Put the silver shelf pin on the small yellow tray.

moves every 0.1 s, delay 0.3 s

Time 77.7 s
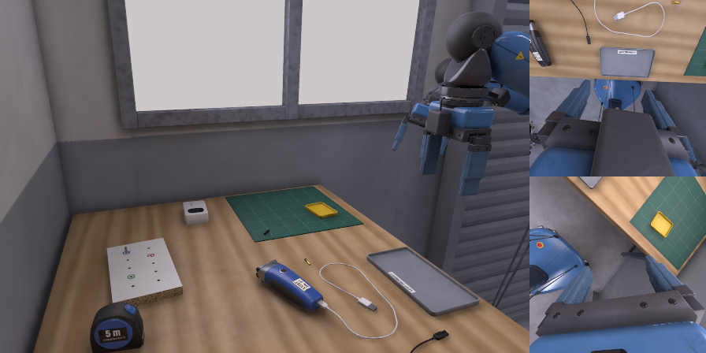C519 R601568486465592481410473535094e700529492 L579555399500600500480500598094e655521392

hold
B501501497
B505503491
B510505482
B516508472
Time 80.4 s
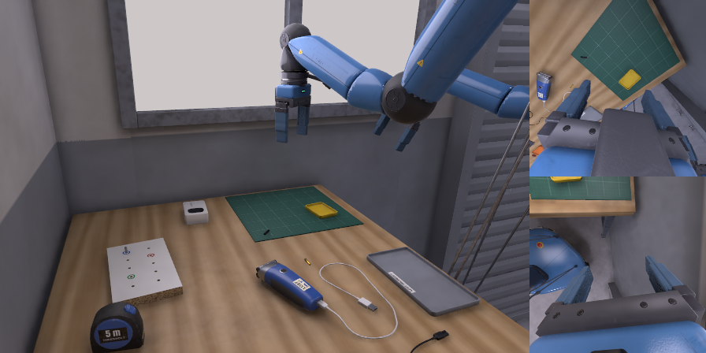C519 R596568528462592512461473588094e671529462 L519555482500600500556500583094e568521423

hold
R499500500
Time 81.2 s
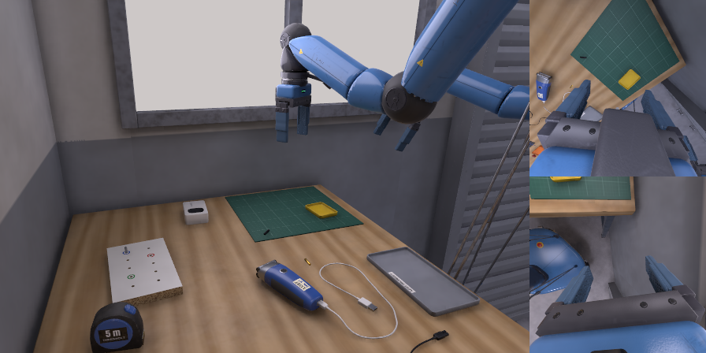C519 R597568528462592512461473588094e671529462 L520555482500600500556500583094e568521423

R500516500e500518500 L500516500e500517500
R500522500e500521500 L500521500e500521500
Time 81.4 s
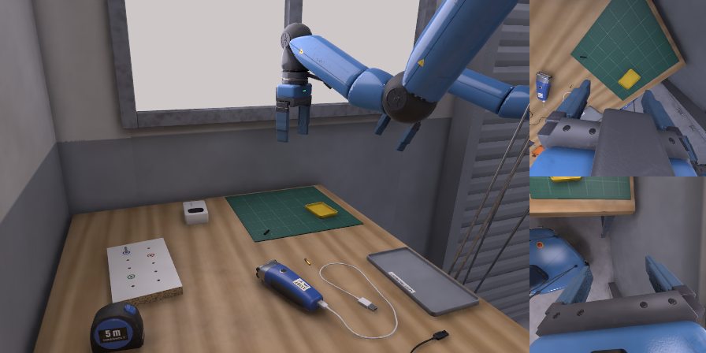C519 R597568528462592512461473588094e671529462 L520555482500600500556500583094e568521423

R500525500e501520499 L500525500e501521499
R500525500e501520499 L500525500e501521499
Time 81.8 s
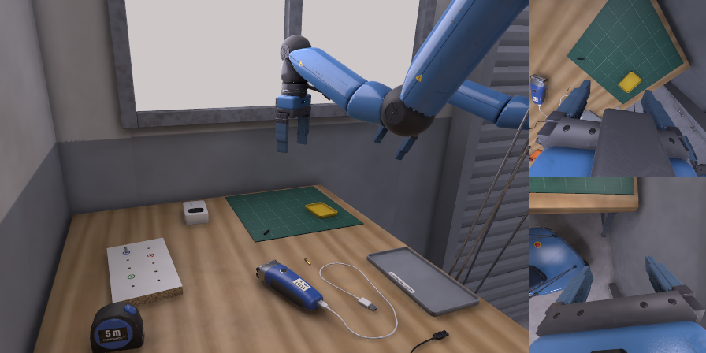C519 R597576528462592512461473588094e671535462 L520563482500600500556500583094e568527423

R500519500e500520500 L500519500e500520500
R500518500e500520500 L500519500e500520500
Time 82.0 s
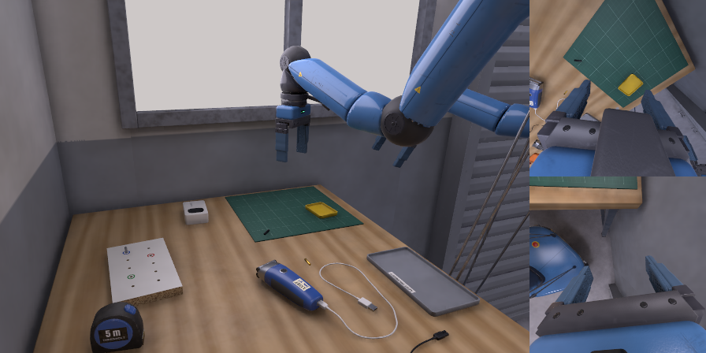C519 R597582528462592512461473588094e671540462 L520568482500600500556500583094e568532423

R500519500e500520500 L501519500e500520500
R500520500e500520500 L501519500e500520500
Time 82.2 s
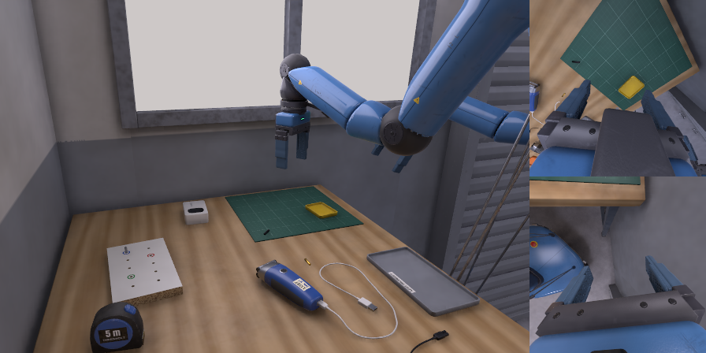C519 R597586528462592512461473588094e671544462 L520573482500600500556500583094e568536423

R500519499e500520500 L500519500e500520500
R500518499e500520500 L500519500e500520500
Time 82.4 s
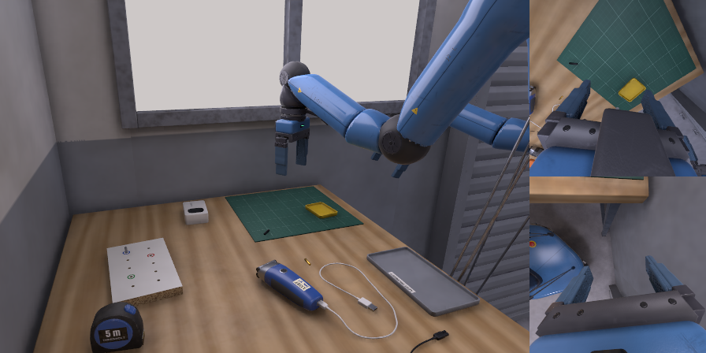C519 R597590528462592512461473588094e671548462 L520577482500600500556500583094e568541423

R501515500e500520500 L500516500e499519501
R501510500e499516501 L500509500e499515501
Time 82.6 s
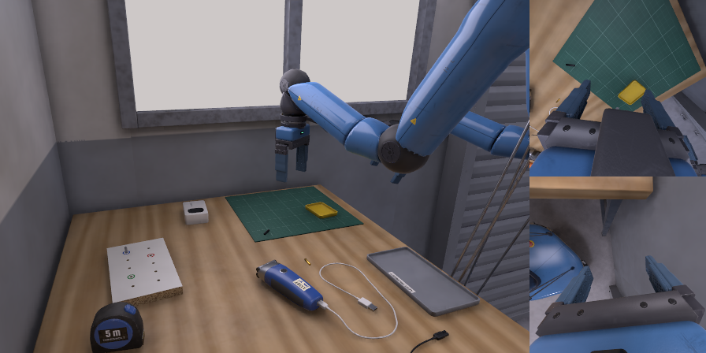C519 R597595528462592512461473588094e671553462 L520581482500600500556500583094e569545423

hold
hold
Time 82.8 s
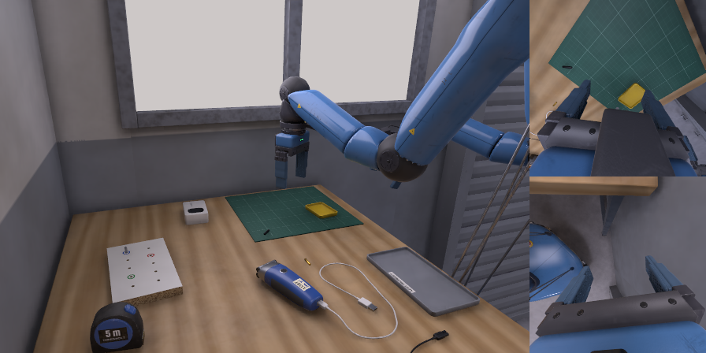C519 R597599528462592512461473588094e671557462 L520586482500600500556500583094e568550423

R500500500
hold
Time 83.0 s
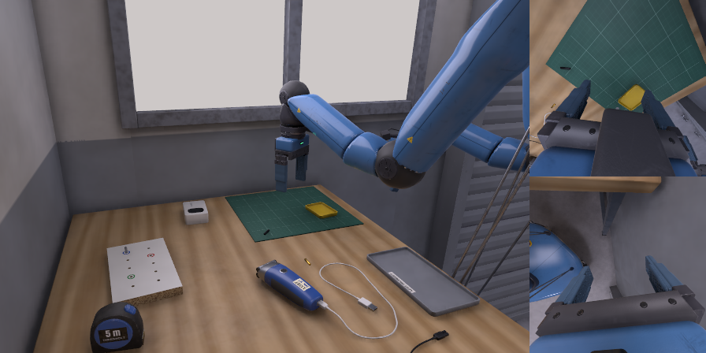C519 R597601528462592512461473588094e671561462 L520587482500600500556500583094e568553423

hold
L492501495500500501460
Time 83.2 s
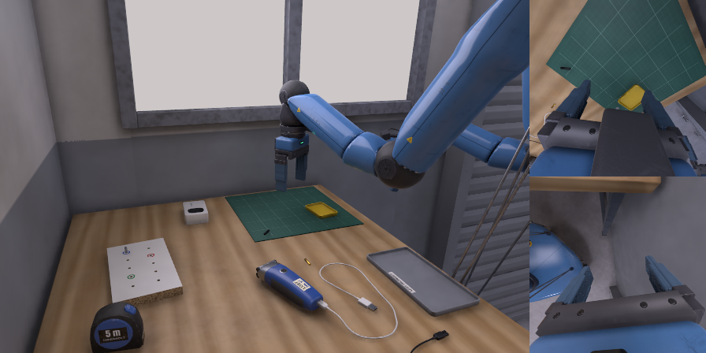C519 R597601528462592512461473588094e671561462 L520587482500600500556500583094e568553423

L483501488501500502460
L473501481502500502460
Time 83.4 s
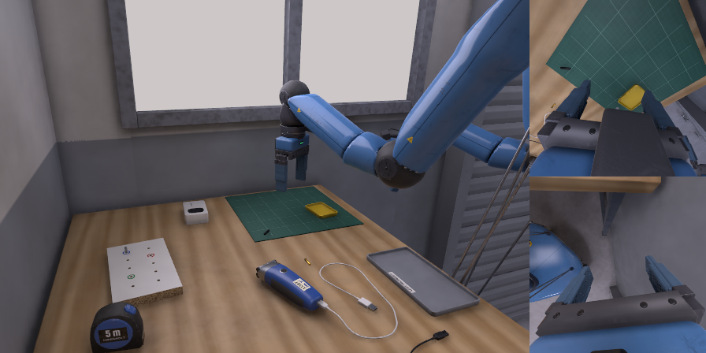C519 R597601528462592512461473588094e671561462 L520587482500600500556500583094e568553423

L465501475502500503500
L460501472503499505460
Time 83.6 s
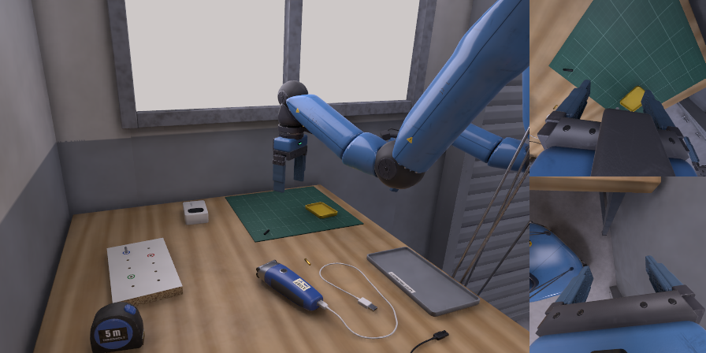C519 R597601528462592512461473588094e671561462 L517587480499600500556500583094e568553423

L459501472503499506460
L458501472503499506469
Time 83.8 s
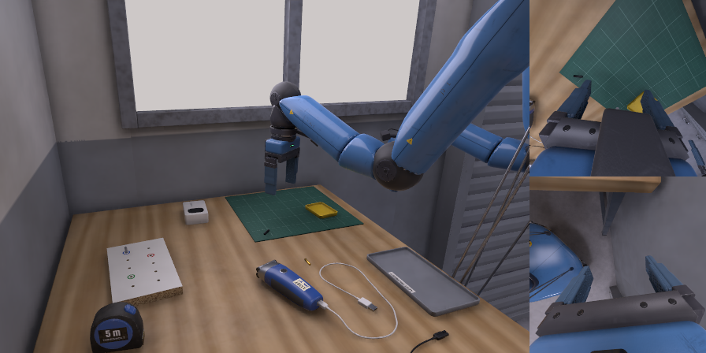C519 R597601528462592512461473588094e671561462 L511587476498600502556500583084e566554421

L457500471504500507500
L457500471504500507500
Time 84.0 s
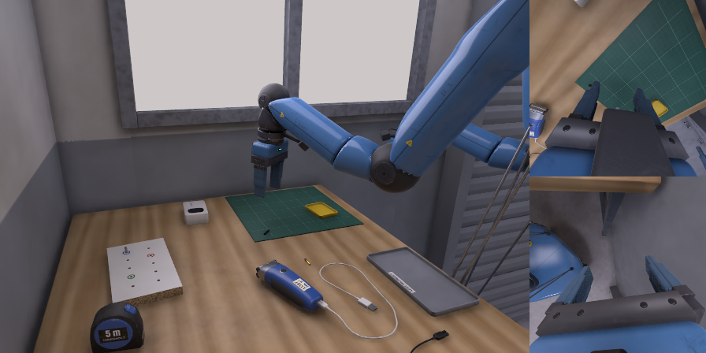C519 R597601528462592512461473588094e671561462 L501588469494600505555500583056e564554418

L458501472504499507500
L458501472504499507500
